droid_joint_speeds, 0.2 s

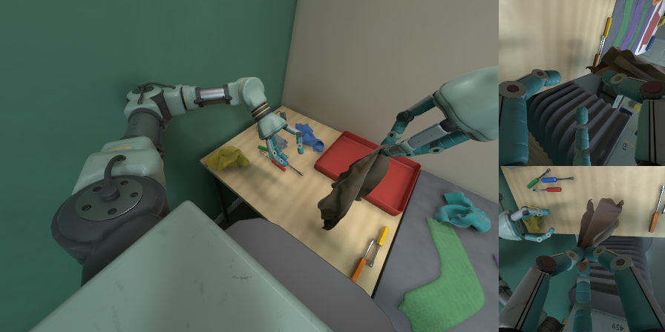R joints 113 28 -82 104 -93 96 2, 433 -11 370, 3 37 -93, -66 -69 -30, 2, tips 0 -6 148, 8 7 148, -8 7 147. L joints 75 63 -77 105 -75 74 -42, 452 187 191, -5 -76 -65, 62 -53 58, 61, tips 0 38 147, 33 -19 146, -33 -19 146. Torso joints 360. Base. Camera 85 51 590, 49 41 -77, 64 -77 0

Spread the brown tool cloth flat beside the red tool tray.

[0.00, 0.00, 0.00, 0.00, 0.00, 0.00, 0.00, 1.00, 0.000, 0.000, 0.000, 0.000, 0.000, 0.000, 0.000, 0.000, 0.000, 0.00, 0.00, 0.00, 0.00, 0.00, 0.00, 0.00, 0.57, 0.000, 0.000, 0.000, 0.000, 0.000, 0.000, 0.000, 0.000, 0.000, 0.000, 0.000, 0.000, 0.00]
